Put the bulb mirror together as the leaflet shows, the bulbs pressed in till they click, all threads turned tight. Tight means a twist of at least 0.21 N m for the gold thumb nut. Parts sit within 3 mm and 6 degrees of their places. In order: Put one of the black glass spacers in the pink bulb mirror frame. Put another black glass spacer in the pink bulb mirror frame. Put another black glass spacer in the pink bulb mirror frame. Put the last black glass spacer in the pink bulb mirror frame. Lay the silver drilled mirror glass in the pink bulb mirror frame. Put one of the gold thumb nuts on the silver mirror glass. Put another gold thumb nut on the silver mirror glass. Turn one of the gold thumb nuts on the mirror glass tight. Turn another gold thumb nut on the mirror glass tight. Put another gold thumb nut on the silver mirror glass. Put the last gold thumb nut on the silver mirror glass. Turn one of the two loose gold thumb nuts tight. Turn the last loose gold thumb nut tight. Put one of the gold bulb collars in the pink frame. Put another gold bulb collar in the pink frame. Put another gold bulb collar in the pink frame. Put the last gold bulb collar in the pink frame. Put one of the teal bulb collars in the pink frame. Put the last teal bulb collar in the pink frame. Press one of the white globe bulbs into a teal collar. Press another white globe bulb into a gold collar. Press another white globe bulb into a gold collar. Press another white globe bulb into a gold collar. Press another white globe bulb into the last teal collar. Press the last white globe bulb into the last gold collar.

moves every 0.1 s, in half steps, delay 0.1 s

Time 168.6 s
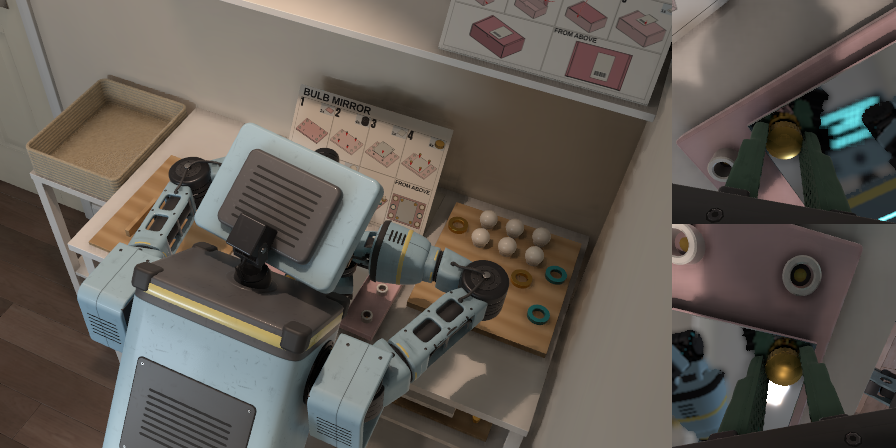C547 R509854517500600499489499401027e579800485 L500854572501600499523499403027e422806565

R498500500502614500500 L500500500502614502500
R498500502502612500500 L500500500502614502500
R498500502502614498500e498490500 L500500500502614500500e496494501
R498500502502614498500 L500500500502614500500
R500500502502614498500 L500500500502614500500
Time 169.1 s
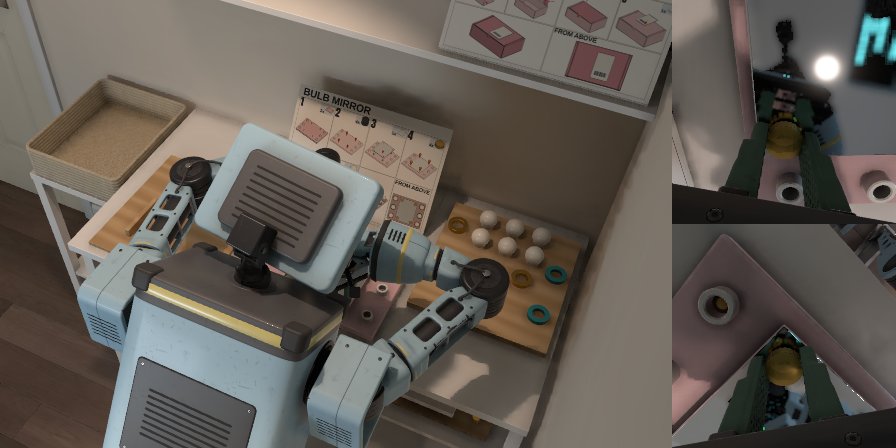C547 R509854516500600499408499460027e579798485 L500855572500600500426500433027e423805565

R500500500502616500500e500488498 L500500500500616500500
R500500500502616500500 L500500500500616502500
R500500500502616500500 L500502500502616500500e496494501
R500498500500590500500 L500502500500592500500
R500498500500546500500 L500500500500546500500
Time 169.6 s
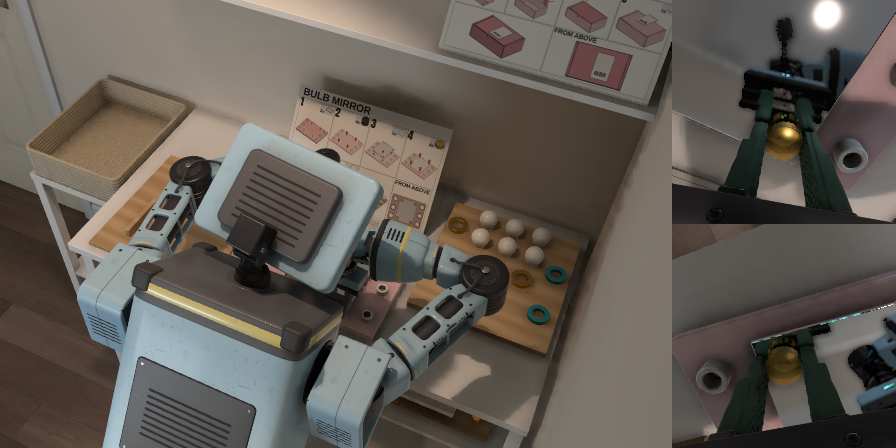C547 R509854517500600500420500560027e579795485 L500855572500600500405500532028e422805565

hold
hold
L500500500500502500500
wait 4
R500498502500502500536 L500500500500502500516
hold
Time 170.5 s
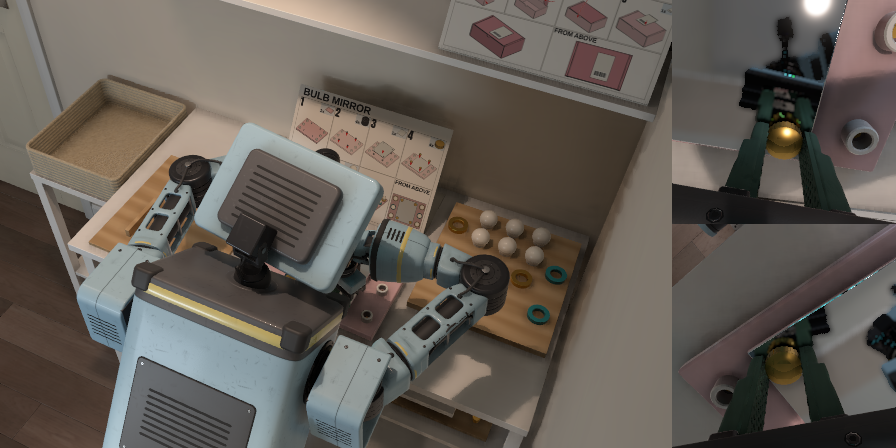C547 R509854517500600500433500575027e579795485 L500855572500600500413500549026e422805565

R500498500
hold
hold
hold
R502488502 L498488500
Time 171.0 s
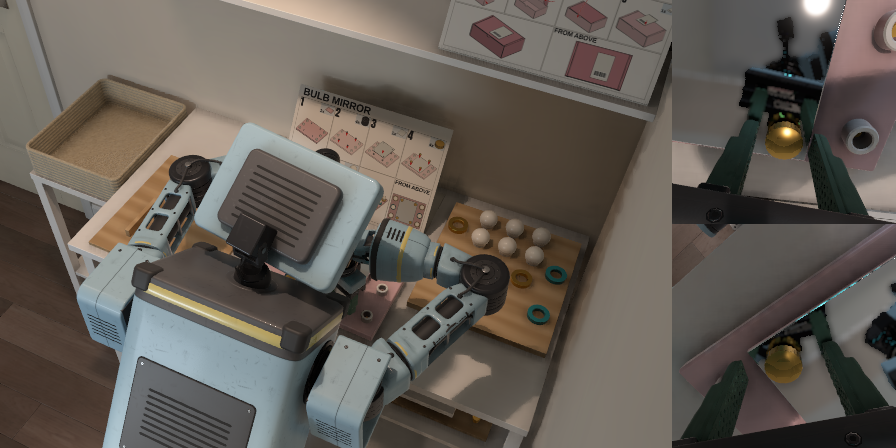C547 R509853517500600500434500575063e579795485 L500855572500600500414500550042e422805565

R507466503 L494466501500498500500
R524450508 L479446506500480500500
R554448517500504498500 L455434512500448500500
R582462528500506498500 L431436521500422500500e437466510
R601486532498506500500e537500445 L406450529500408500500e412474510
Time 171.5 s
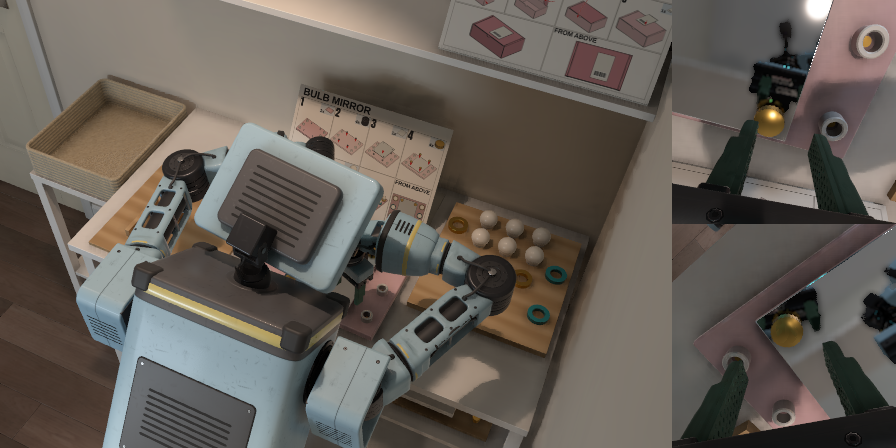C547 R515844519500600500435500576063e582791481 L495844573500600500406500533042e418800566

R614500536498508500500 L392462532498404500500e399484506
R617504538500508500500 L388466533498404498500e398488500
R617506538502506498500 L386466535498402500500e397486492
R617508538500506498500 L386468533498402500500e404488487
R617506538500508498500 L386468533498402500500e410492484
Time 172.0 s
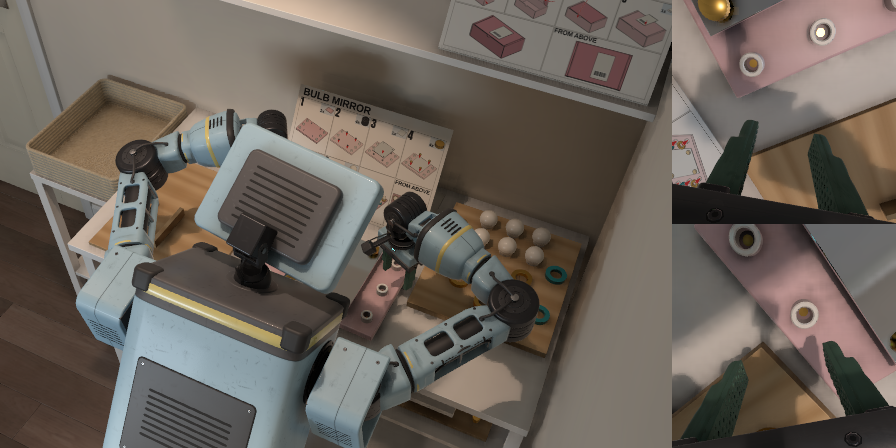C547 R545843528500600500440500580063e590793467 L467833582500600500415501448042e392795567

R617506538500508498500 L388470533498402500500e414490477
R610506535502506498500 L394472532500408500500e420492474
R595508531502506500500 L405476527500420500500e435494475
R576514525 L423486522498436500500e449498479
R554522519500504498500 L444502516498454500500
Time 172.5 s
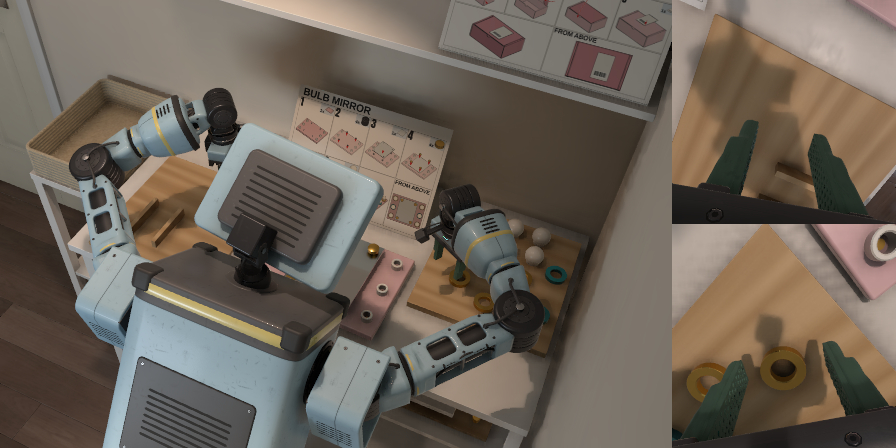C547 R575845538500600499445500584063e592795463 L438825590500600500485500401042e369793561

R530524511 L465512510500474502500
R511512506 L487506504500490502500
hold
L500500500
hold
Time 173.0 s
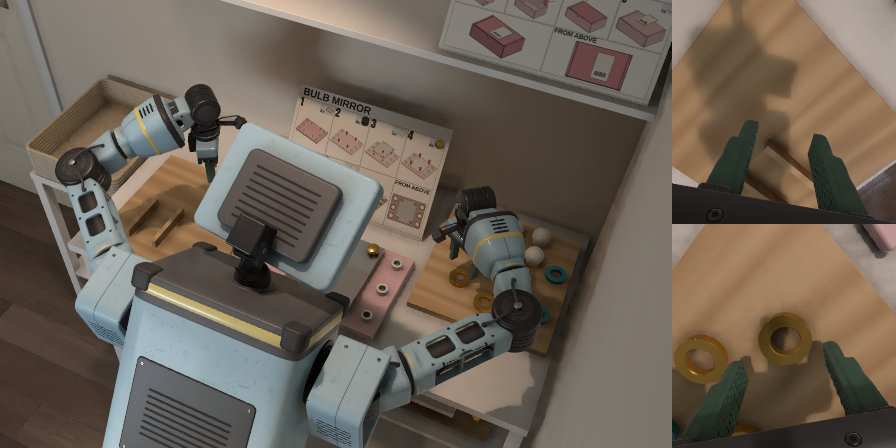C547 R583848540500600499447501585063e592797465 L429826593500600500508500400042e364794558

R498510500502500500500
R496532501502498500500
R496548499
R496550499
R498536500
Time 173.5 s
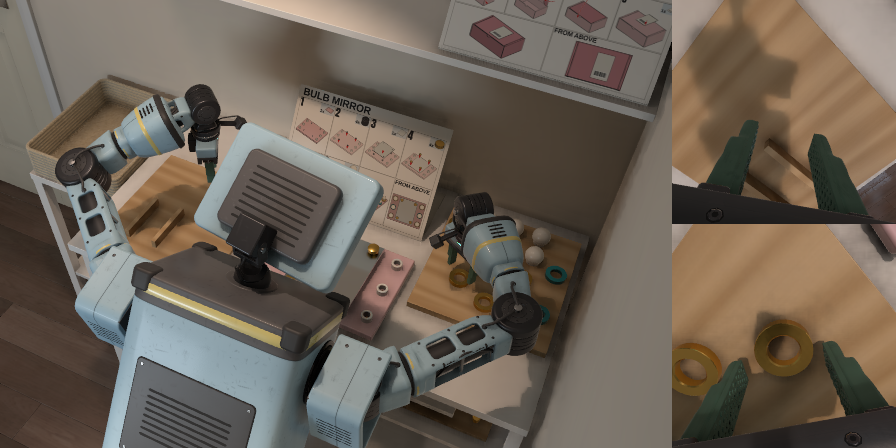C547 R583854540501600500446500584063e592800464 L429826593500600500508500400042e364794558

R498518500
hold
R500500500
hold
R500500500500500502460
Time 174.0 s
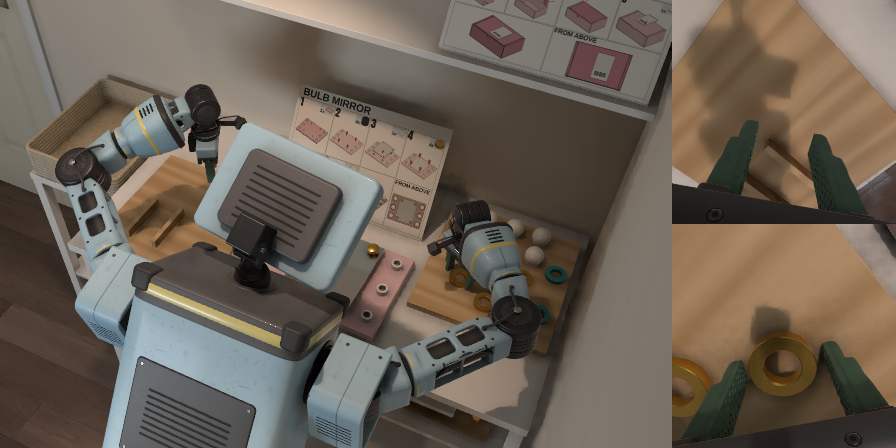C547 R582859541501600500446500584063e592802465 L429826593500600500508500400042e364794558

R500500500500500502460
R500500500500500500460
R500500500500500500490
R500500500500500500490
R500500500500500500490
R498486498
R495464497
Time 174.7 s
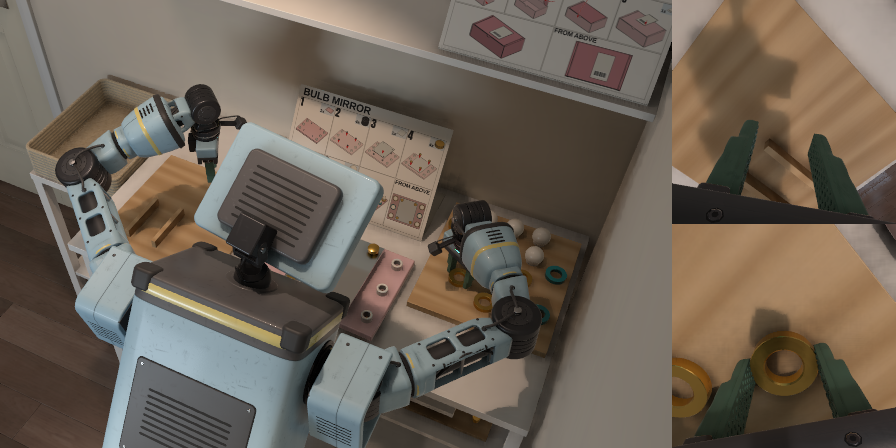C547 R582859541500600500446500584049e592802464 L429826593500600500508500400042e364794558

R477448488502504500500
R449444475500508500500
R423456459500512500500
R403476449500512500500
R392494442498514500500e504486489
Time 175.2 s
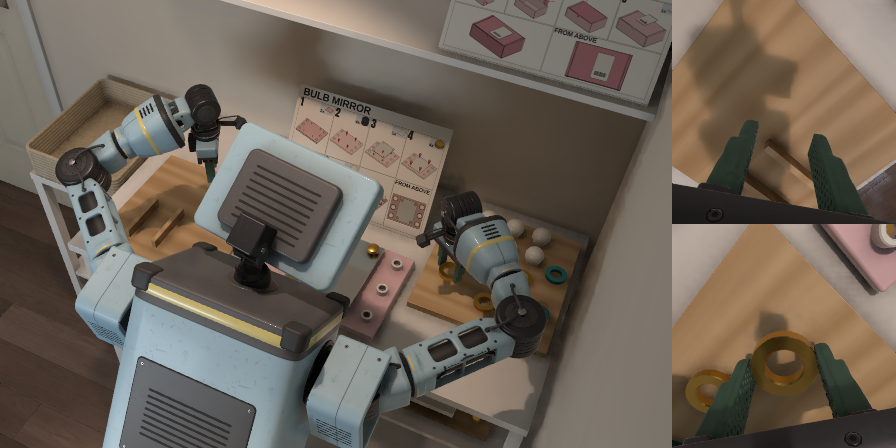C547 R572847535500600501451499587049e593797461 L429826593500600500508500400042e364794558

R388498441498514502500
R388498441498514502500
R387498439500514502500
R394500444500514502500
R406502450498512502500e484488533
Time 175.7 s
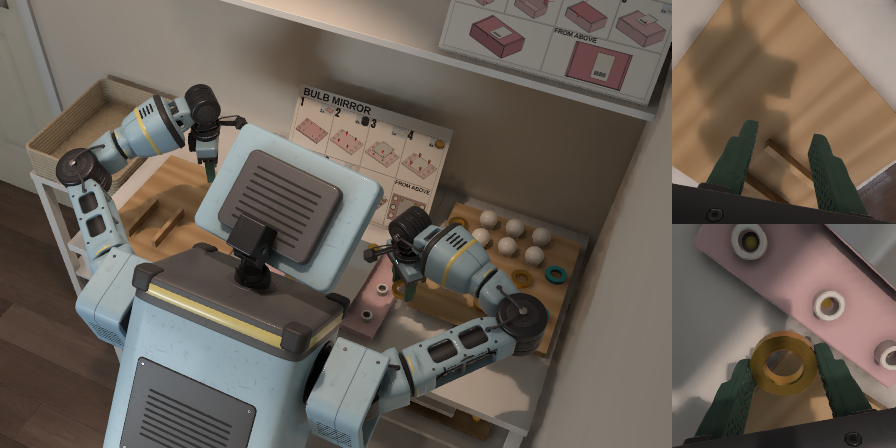C547 R542846519501600501462499593049e593795461 L429826593500600500508500400042e364794558

R424510461498508500500e486490533
R446520473498506500500e487498529
R469520483
R487510494500502502500
R498502498
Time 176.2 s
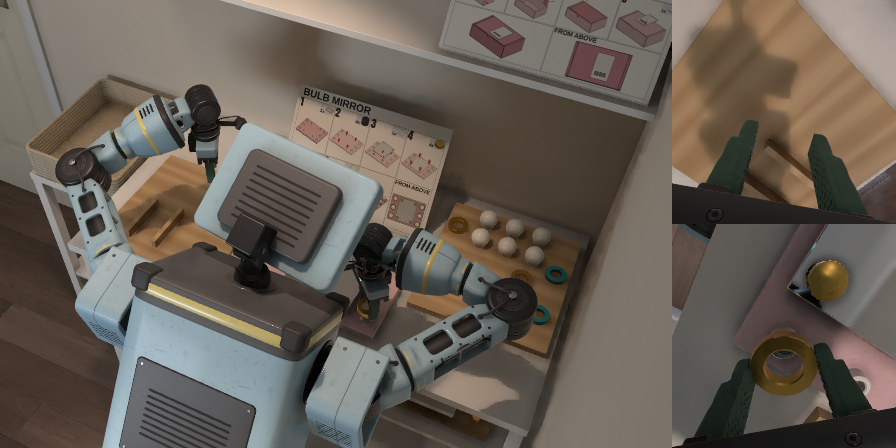C547 R525849510501600500469500595049e589793469 L429826593500600500508500400042e364794558

hold
hold
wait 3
R500502500
hold
hold
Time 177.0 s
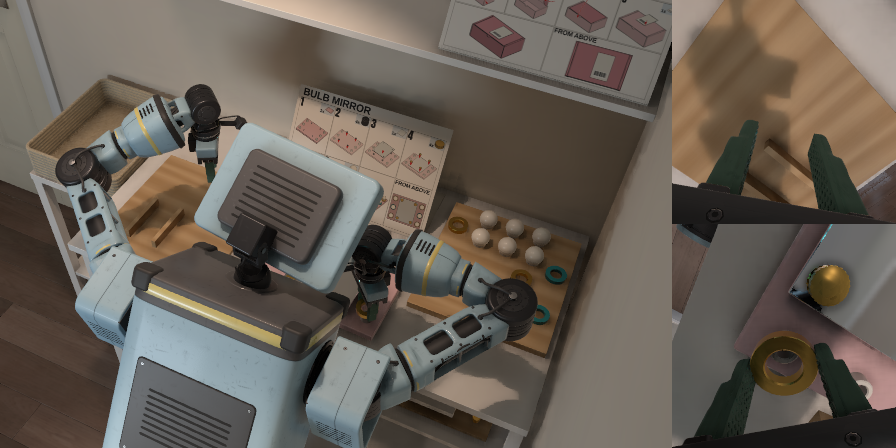C547 R524850510500600501470499595049e590794469 L429826593500600500508500400042e364794558

hold
R500510502
R500522502
R500526500
R500522500
R500520500
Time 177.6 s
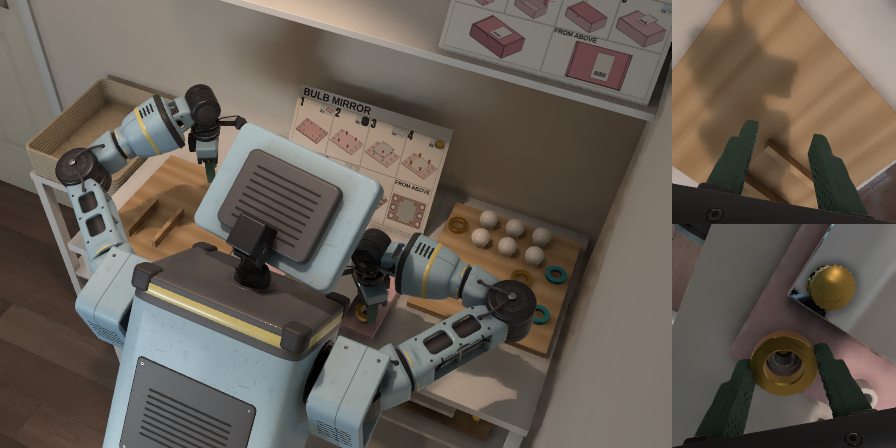C547 R524854510500600501470500595049e590796469 L429826593500600500508500400042e364794558

R500518500
R500516500
R500512500
R500508500
hold
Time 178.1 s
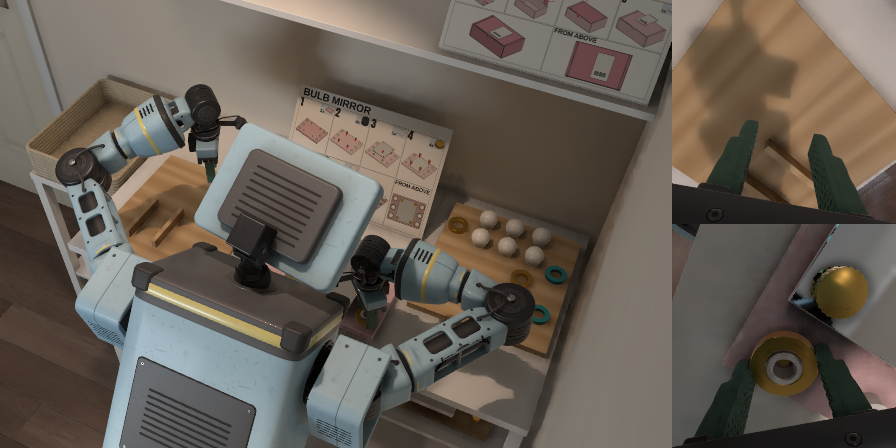C547 R524858510500600501470499595049e590799470 L429826593500600500508500400042e364794558

R500500500
hold
R500500500500500500514
hold
hold
hold
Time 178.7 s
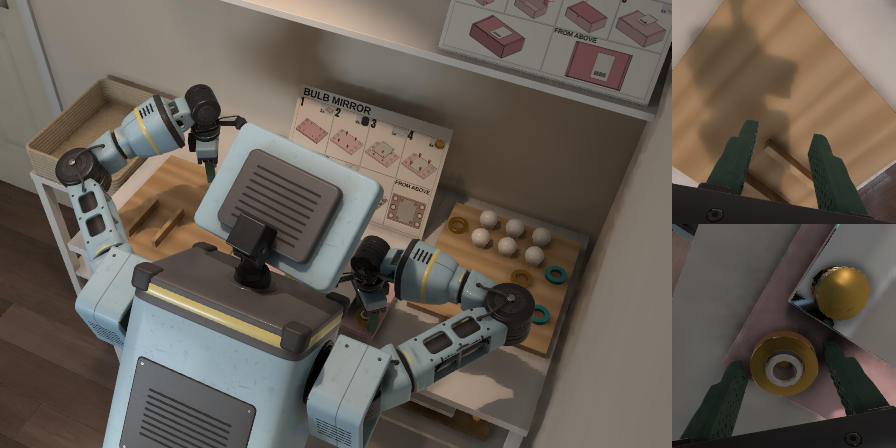C547 R524858510500600500470500595063e590799470 L429826593500600500508500400042e364794558

R502496500
R504478501
R511458506500498500500
R534448518499486504500
R559448532495476507500
R581466544494470509500e518492462
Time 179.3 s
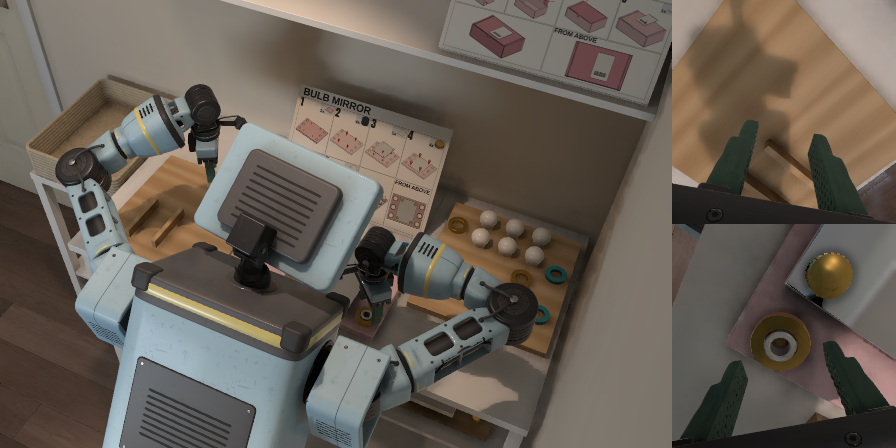C547 R528851512499600500465499594063e591796467 L429826593500600500508500400042e364794558

R596484549494466509500
R604494548494464509500
R607498539494464509500
R613498526494464509500
R616498513493466507500
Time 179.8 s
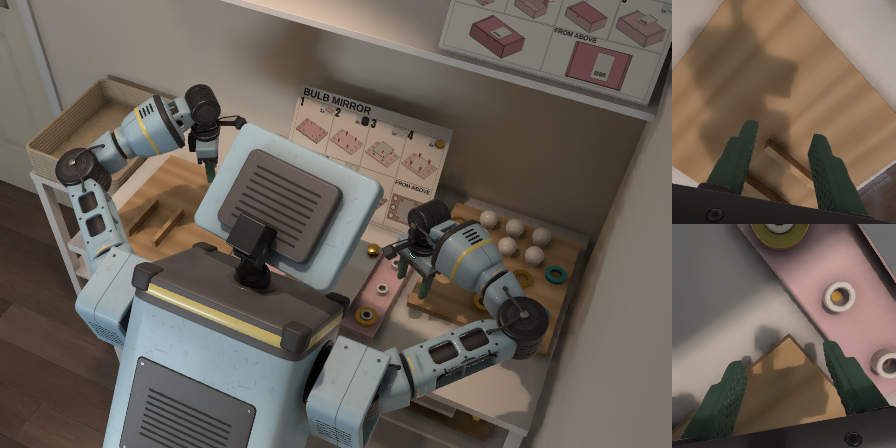C547 R554846524490599492438500579063e594797460 L429826593500600500508500400042e364794558

R618498499491466506500
R616500489491466506500
R607502485491468506500e501496496
R591506485492472503500
R565512490494478501500
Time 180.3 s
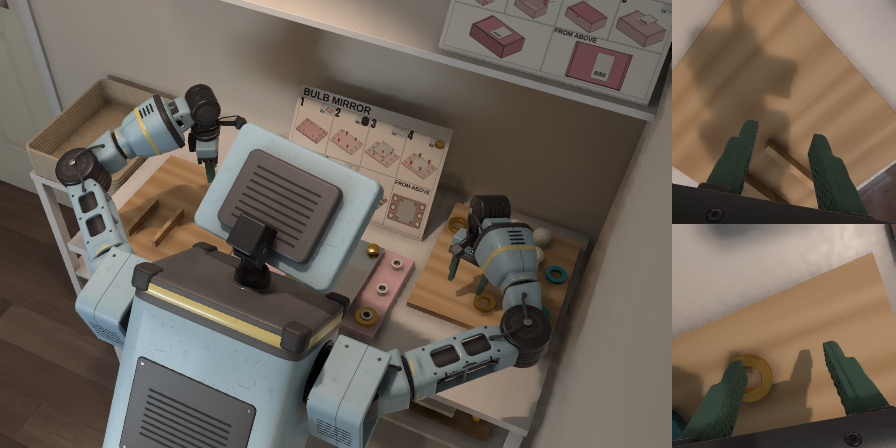C547 R584845523487597481417499556063e595798457 L429826593500600500508500400042e364794558

R544520494496486501500
R522516498
R506506499500498498500
R500500500
hold
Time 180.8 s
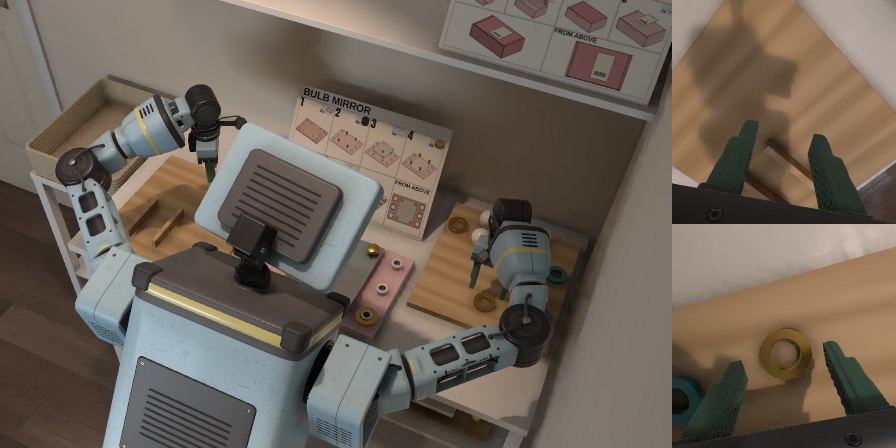C547 R595848522488597477411500546063e595799458 L429826593500600500508500400042e364794558

R500504500
R500522500
R500540498
R500548498
R500544498
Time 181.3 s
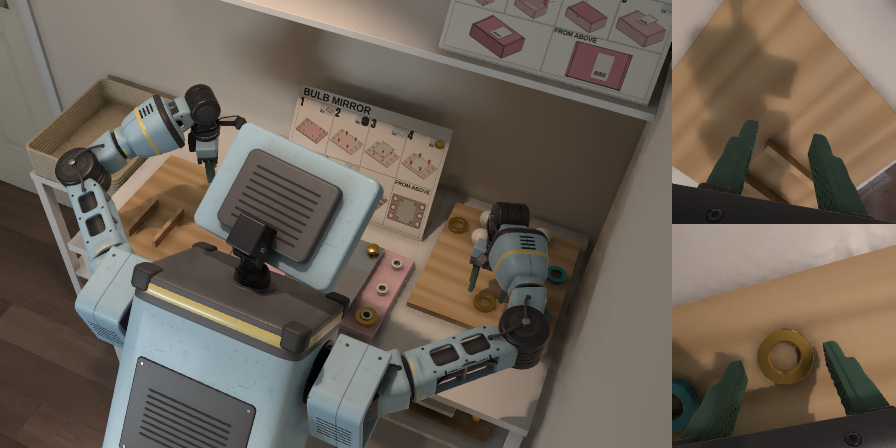C547 R595853522488597477411500546063e595801458 L429826593500600500508500400042e364794558

R500526500
R500508500
hold
hold
R500500500500500500460
R500500500500500500460
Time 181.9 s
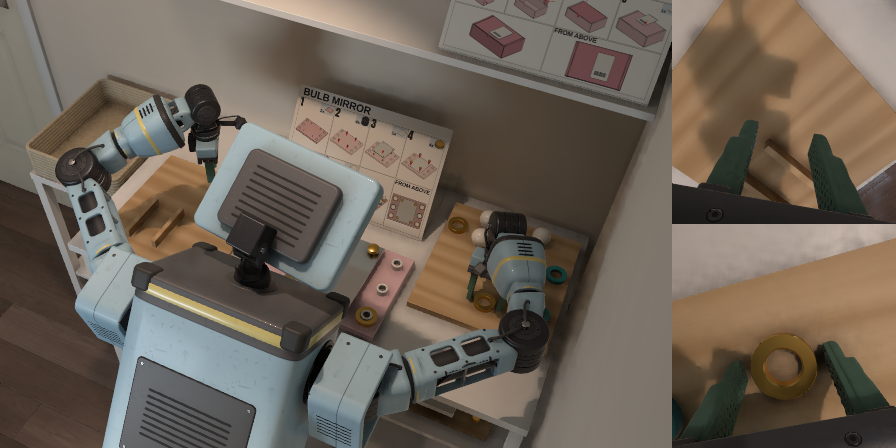C547 R595859521488597477411500546063e595804457 L429826593500600500508500400042e364794558

R500500500500500500460
R500500500500500500490
R500500500500500500490
R500500500500500500490
R500496500
R496478503
R489458506500502500500
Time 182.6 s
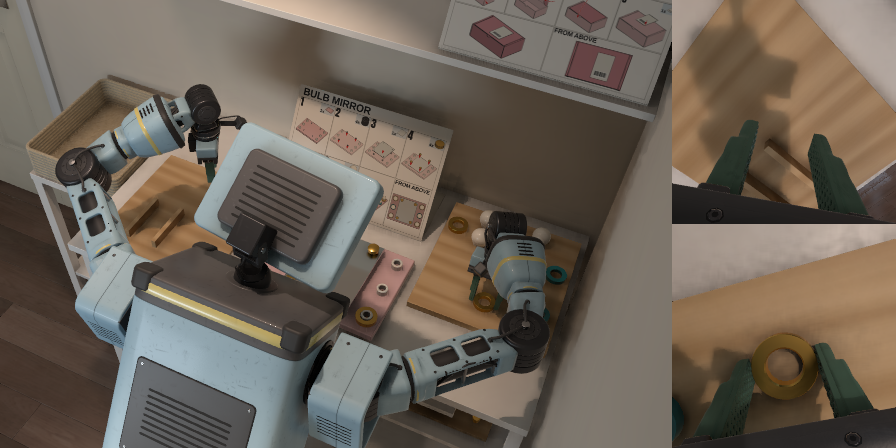C547 R595858521488597477411500546050e595804457 L429826593500600500508500400042e364794558

R467446518500512500500
R441448531500524500500
R418466543500532500500
R401486551500534500500e482490544
R396498554500534500500e478492547
